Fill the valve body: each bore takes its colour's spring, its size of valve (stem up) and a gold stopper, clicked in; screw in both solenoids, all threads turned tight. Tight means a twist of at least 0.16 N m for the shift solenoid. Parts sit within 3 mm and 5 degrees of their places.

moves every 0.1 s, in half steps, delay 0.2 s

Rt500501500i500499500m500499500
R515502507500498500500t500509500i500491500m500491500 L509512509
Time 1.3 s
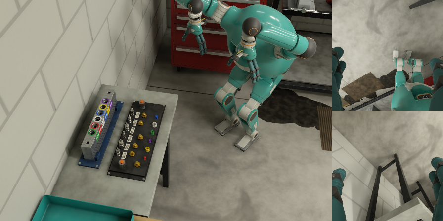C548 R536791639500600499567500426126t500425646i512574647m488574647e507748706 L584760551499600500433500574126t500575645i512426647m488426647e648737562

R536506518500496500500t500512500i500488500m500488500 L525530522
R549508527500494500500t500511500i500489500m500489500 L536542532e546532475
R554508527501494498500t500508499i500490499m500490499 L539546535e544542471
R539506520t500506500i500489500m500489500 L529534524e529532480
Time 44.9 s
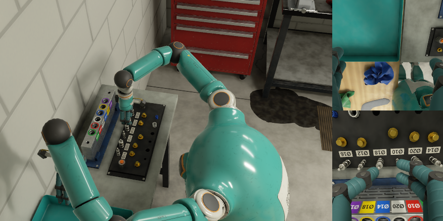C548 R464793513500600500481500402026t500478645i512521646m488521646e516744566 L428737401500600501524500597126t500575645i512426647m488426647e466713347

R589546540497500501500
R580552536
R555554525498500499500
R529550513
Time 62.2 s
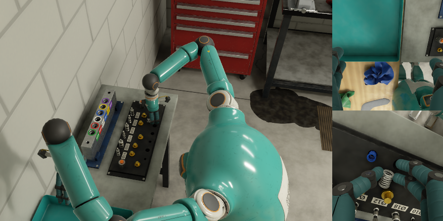C548 R483813529500600497525497403015t500485646i512520646m488515645e542744576 L428737401499600501524500597126t500575645i512426647m488426647e466713347

hold
R500476500
R498454499499504502500
R497454501490524513500
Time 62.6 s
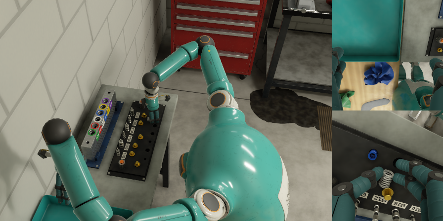C548 R483811529501600497525497403015t500485646i512520646m488515645e542744575 L428737401500600500524500597126t500575645i512426647m488426647e466713347

R496468500481546522500
R486470498473558525500
R470464493469558525500
R458464490465556524500
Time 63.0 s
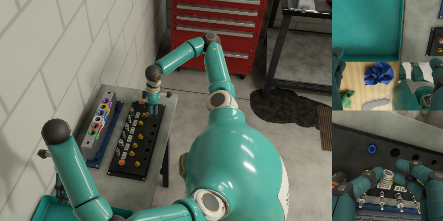C548 R481802528484598487497486401015t500485646i512520646m488515645e554737575 L428737401499600501524500597126t500575645i512426647m488426647e466713347

R449464486462556520500
R445468486460554519500
R442472487457552518500
R442474487454550514500
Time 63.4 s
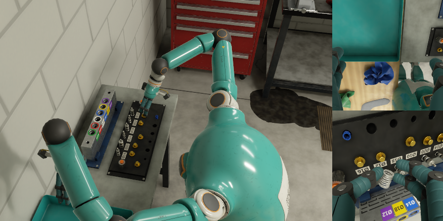C548 R472795525464589474466461414015t500485646i512520646m488515645e560734574 L428737401500600501524500597126t500575645i512426647m488426647e466713347

R441476484450548513500
R439478484447546511500
R439480484445542510500
R439482484441538509500
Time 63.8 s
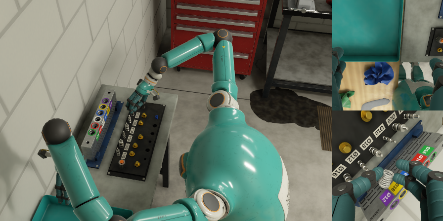C548 R457788522441570461445429456015t500485646i512520646m488515645e559736575 L428737401499600501524500597126t500575645i512426647m488426647e466713347

R439484484439536508500
R439486485438534505500e465524504
R438488483437530502500e459524503
R437490480435524503500
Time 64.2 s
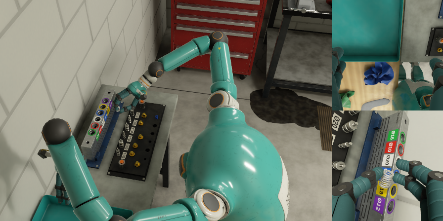C548 R443784518426547452443418507015t500485646i512520646m488515645e553740576 L428737401499600501524500597126t500575645i512426647m488426647e466713347

R438494481435520503500
R449500488443516500500
R461506489452510500500
R469508490456508500500
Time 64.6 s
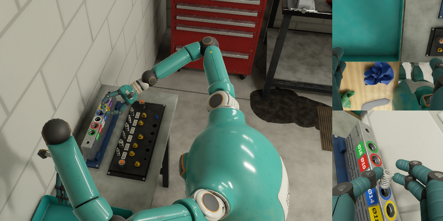C548 R430782514418523448448432552015t500485646i512520646m488515645e544754577 L428737401499600501524500597126t500575645i512426647m488426647e466713347

R479512493454506499500
R491516496452504500500
R499522502453504501500
R501512503471504500500
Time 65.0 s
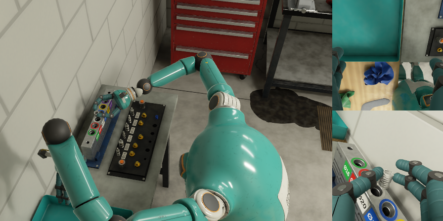C548 R425784512416507446450451572015t500485646i512520646m488515645e543780574 L428737401499600501524500597126t500575645i512426647m488426647e466713347

hold
hold
hold
R500506500505500504500
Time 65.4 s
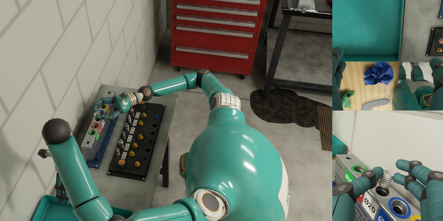C548 R425785513415498448452464580015t500485646i512520646m488515645e545791571 L428737401499600501524500597126t500575645i512426647m488426647e466713347

R501510503507500508500
R501512503
R502510501
R500510500
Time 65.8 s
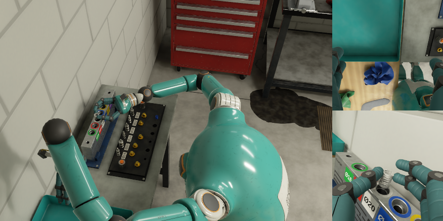C548 R426787513415497447453460579015t500485646i512520646m488515645e546795569 L428737401500600501524500597126t500575645i512426647m488426647e466713347

R500510500
R500512500
R500512500
R500508500
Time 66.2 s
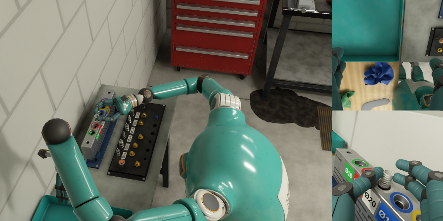C548 R426789513415497447453460579015t500485646i512520646m488515645e547798568 L428737401499600501524500597126t500575645i512426647m488426647e466713347

hold
hold
hold
Rt500497499m500503499
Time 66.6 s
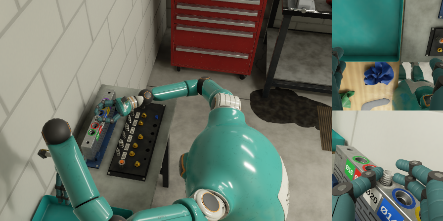C548 R426790513415497447453460579015t500485646i512520646m488515645e547799567 L428737401499600501524500597126t500575645i512426647m488426647e466713347

hold
Rt500497499
Rt500496499m500504500
Rt500494500m500506501
Rt500493501m500507502
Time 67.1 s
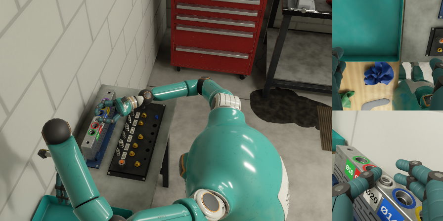C548 R426790513415497447453460579021t500482645i512520646m488518645e547799567 L428737401499600501524500597126t500575645i512426647m488426647e466713347

hold
hold
Rt500496500
Rt500496500
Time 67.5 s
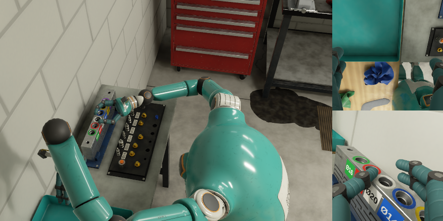C548 R426790513415497447453460579032t500473645i512520646m488525646e547799567 L428737401499600501524500597126t500575645i512426647m488426647e466713347

Rt500496500
hold
R500498500t500504500i500501500m500496500
R500486500
R498474499501500498500m500497500
R498476499506500492500i500498500
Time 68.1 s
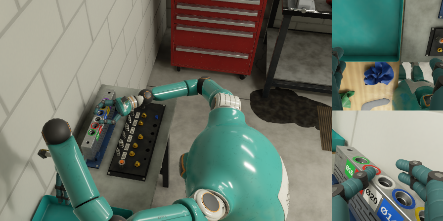C548 R426788513415497447453460579028t500476645i512521646m488522646e546797568 L428737401500600501524500597126t500575645i512426647m488426647e466713347

R499484497511498485500t500505499i500495499m500496499
R501488498512498483500t500501500i500499500m500499500
R500492500511500481500i500502500m500501500
R500492500511500481500
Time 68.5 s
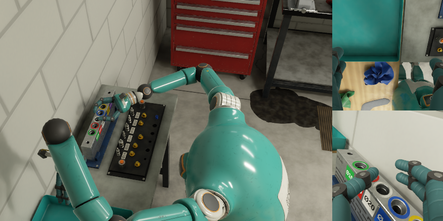C548 R425785513416509447448460575023t500479645i512519646m488519646e543777575 L428737401499600500524500597126t500575645i512426647m488426647e466713347

R501490503513500482500
R501494503510500483500
R499494502509500484500
R500496500509500484500
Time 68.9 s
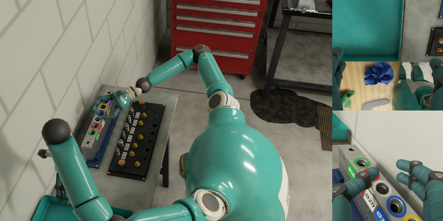C548 R426784513417523448444461573026t500478645i512521646m488521646e539753576 L428737401499600500524500597126t500575645i512426647m488426647e466713347

R500494500509500484500
R499494502509500484500
R499494502511500485500
R500492500513500482500
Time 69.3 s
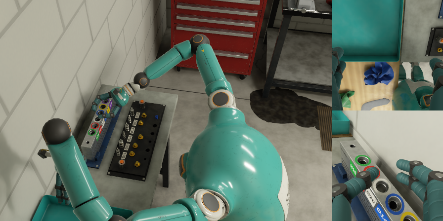C548 R426783513421535450439463570026t500478645i512521646m488521646e536738573 L428737401500600500524500597126t500575645i512426647m488426647e466713347

R498490499514500478500
R497488501516500474500e480442471
R497488501517500472500e481454474
R497488501521500468500e476458471
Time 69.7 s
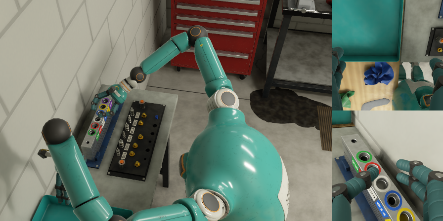C548 R426781513428552454434466567026t500478645i512521646m488521646e532724567 L428737401499600501524500597126t500575645i512426647m488426647e466713347

R496482500527500460500e458458461
R495478498531500450500
R495476496532500449500
R495480496533500447500
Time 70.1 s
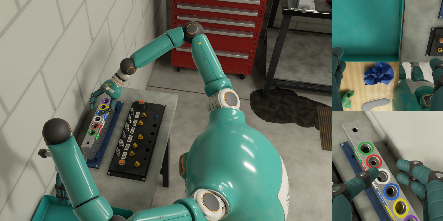C548 R425778513447578467425475561026t500478645i512521646m488521646e524715559 L428736401499600500524500597126t500575645i512426647m488426647e466713347

R495482498535500448500e416480423
R495482496535500448500
R496484498533500447500
R509488500526486461500
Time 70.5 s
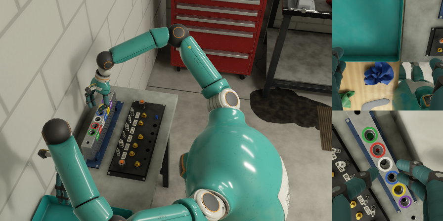C548 R425775513482598489418491557026t500478645i512521646m488521646e506709543 L428737401499600500524500597126t500575645i512426647m488426647e466713347

R529502509515460482500
R555514523504440495500
R579526534498434499500e560494567
R590532534497434501500
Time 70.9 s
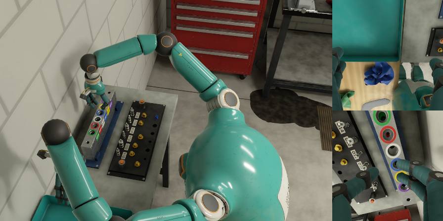C548 R434776516500600500404500527026t500478645i512521646m488521646e502710539 L428737401500600501524500597126t500575645i512426647m488426647e466713347

R593536533498434499500
R591538532500434500500
R593540533500434500500
R593542533498436499500e576526556
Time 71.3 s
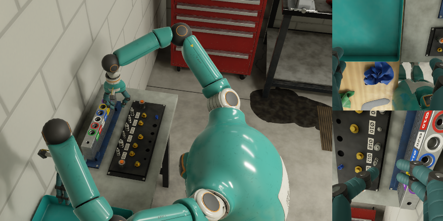C548 R451782522499600500401499484026t500478645i512521646m488521646e518712554 L428737401500600501524500597126t500575645i512426647m488426647e466713347

R593544533498434499500e578528551
R589544531498434499500e578534546
R589548531500434500500e581542543
R584554532500434500500e577544535
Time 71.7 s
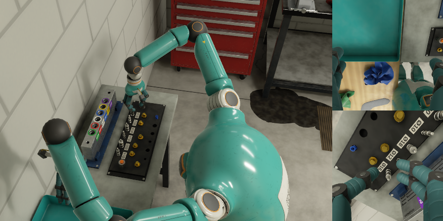C548 R471792529499600499421498439026t500478645i512521646m488521646e535718566 L428736401499600501524499597126t500575645i512426647m488426647e466713347

R579560529500434500500e574540527
R561560521500434500500e553534518
R534554511500434500500
R515540505498450499500
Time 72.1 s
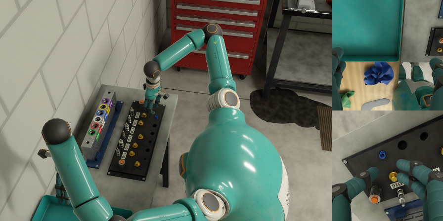C548 R487804535499600498459498409026t500478645i512521646m488521646e551727572 L428737401499600501524500597126t500575645i512426647m488426647e466713347

R504518502498476499500
hold
hold
hold
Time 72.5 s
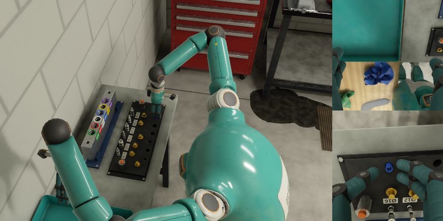C548 R489810536500600498482498402026t500478645i512521646m488521646e552729573 L428737401499600501524500597126t500575645i512426647m488426647e466713347

hold
R498512499
R498524499
R501528498
R501524498
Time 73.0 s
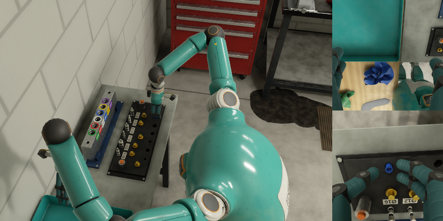C548 R489813536500600498481498402026t500478645i512521646m488521646e550729573 L428737401499600501524500597126t500575645i512426647m488426647e466713347

R501514498
hold
R500502500
hold
